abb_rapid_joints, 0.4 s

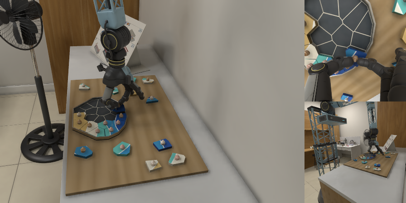R joints -28 72 -12 103 66 11 -73, 611 175 54, 1 -1 -100, 85 53 1, 8, tips 0 -16 158, 30 111 168, 0 15 160, -30 111 168. Torso joints 873. Base. Camera 441 -645 615, 30 78 -54, 94 -32 6
MoveAbsJ [-28.0,72.0,-11.6,103.3,65.8,11.3,-72.7], vmax, fine, tool0;
g_MoveTo 7.9;
Set_thumb [0.0,-16.4,158.0];
Set_index [30.3,110.6,167.9];
Set_middle [0.0,14.8,160.0];
Set_ring [-30.3,110.6,167.8];
Set_torso [873.2];
Set_base [0.0,0.0,0.0];

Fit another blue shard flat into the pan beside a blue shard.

MoveAbsJ [-26.4,72.8,-9.8,102.7,66.1,9.7,-74.0], vmax, fine, tool0;
g_MoveTo 0.0;
Set_thumb [0.0,-14.5,157.1];
Set_index [30.3,110.5,168.0];
Set_middle [0.0,12.0,158.8];
Set_ring [-30.3,110.3,168.0];
Set_base [0.1,0.0,0.0];
